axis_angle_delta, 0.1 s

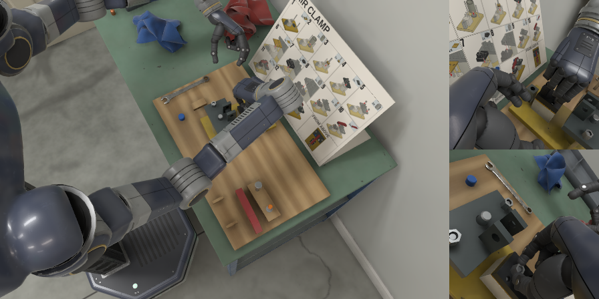R 551 13 104, 7 2 -100, -25 97 0, 1, tips 14 35 123, 17 59 124, 6 43 70, -10 41 62, -21 40 56. L 566 149 158, -46 -62 -64, -80 60 0, 53, tips 15 -13 125, 24 -81 126, 7 -81 126, -10 -40 66, -21 -39 59. Base. Camera 267 -411 1049, 16 33 -93, 88 -48 -2

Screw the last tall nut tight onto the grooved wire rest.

right position: -0.1 -0.5 2.1; rotation: 0.36 0.21 -0.91 1.6; gripper: 0.2; thumb: 0.1 -0.1 0.0; index: -0.1 0.1 0.0; middle: 0.0 0.0 0.2; ring: 0.0 0.0 0.1; little: 0.0 0.0 0.2
left position: 0.0 0.0 0.0; gripper: 5.3; thumb: 0.0 0.0 0.0; index: 0.0 0.0 0.0; middle: 0.0 0.0 0.0; ring: 0.0 0.0 0.0; little: 0.0 0.0 0.0
base: 0.0 0.0 0.0
